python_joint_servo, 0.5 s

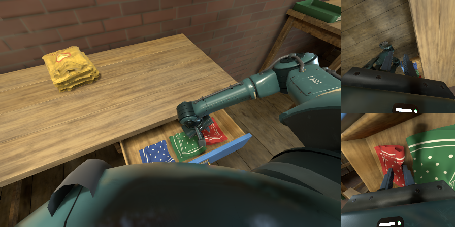R joints 66 48 -110 108 51 -89 72, 353 -312 730, 0 -49 -87, 0 87 -49, 26. L joints 98 90 -65 131 112 -109 -78, 281 348 1094, 7 -5 -100, 83 -55 9, 29. Torso joints 384. Base. Head -25 52. Camera 97 -32 1305, 56 -26 -79, -42 -91 0
right.servo_j([1.157, 0.839, -1.912, 1.876, 0.892, -1.554, 1.264])
right.gripper.move(0.026)
left.servo_j([1.717, 1.576, -1.136, 2.288, 1.960, -1.910, -1.357])
left.gripper.move(0.029)
torso.move(0.384)
base.move(0.000, 0.000, 0.000)
head.move(-0.437, 0.906)

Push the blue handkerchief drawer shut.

right.servo_j([1.174, 0.820, -1.891, 1.908, 0.918, -1.604, 1.285])
right.gripper.move(0.029)
